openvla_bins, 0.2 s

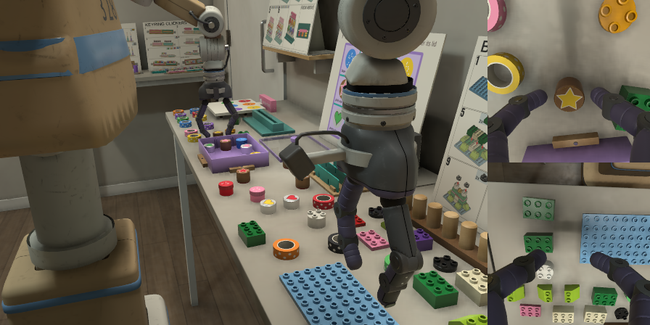R 120 104 427, 5 94 33, -26 -31 91, 43, tips 0 -30 146, 0 29 146. L -75 -87 1283, 4 94 33, 99 -10 14, 43, tips 0 30 146, 0 -29 147. Base. Camera 363, -5 -94 -33

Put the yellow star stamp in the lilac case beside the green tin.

128 128 128 128 128 128 87 128 128 128 128 128 128 128 128 128 128 128 128 86 128 128 128 128 128 128 128 128 128
